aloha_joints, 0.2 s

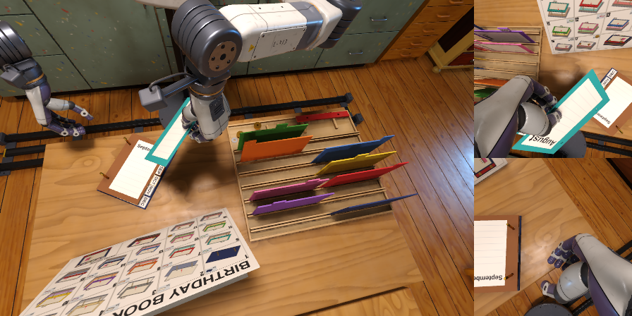R joints 59 49 -62 109 65 -83 104, 529 -153 102, -16 59 -79, 67 -52 -53, 31, tips 15 24 124, 21 70 125, 4 70 125, -13 71 121, -27 73 109. L joints 89 41 -74 88 89 -101 106, 571 167 239, -27 -57 -78, -44 -64 62, 0, tips 18 -44 122, 21 -57 124, 5 -54 122, -12 -57 121, -28 -59 109. Torso joints 651. Base. Camera 815 269 656, -40 3 -92, -11 99 8
[1.553, 0.709, -1.292, 1.540, 1.556, -1.756, 1.854, 0.00, 0.018, -0.044, 0.122, 0.021, -0.057, 0.124, 0.005, -0.054, 0.122, -0.012, -0.057, 0.121, -0.028, -0.059, 0.109, 1.032, 0.848, -1.081, 1.908, 1.132, -1.450, 1.814, 0.32, 0.015, 0.024, 0.124, 0.021, 0.070, 0.125, 0.004, 0.070, 0.125, -0.013, 0.071, 0.121, -0.027, 0.073, 0.109, 0.651, 0.000, 0.000, 0.000]

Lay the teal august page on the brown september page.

[1.457, 0.602, -1.254, 1.427, 1.598, -1.638, 1.930, 0.00, 0.021, -0.067, 0.109, 0.020, -0.044, 0.119, 0.005, -0.044, 0.117, -0.012, -0.057, 0.121, -0.027, -0.059, 0.109, 1.031, 0.847, -1.081, 1.908, 1.131, -1.448, 1.813, 0.32, 0.015, 0.024, 0.124, 0.021, 0.070, 0.125, 0.004, 0.070, 0.125, -0.013, 0.071, 0.121, -0.027, 0.073, 0.109, 0.651, 0.000, 0.000, 0.000]
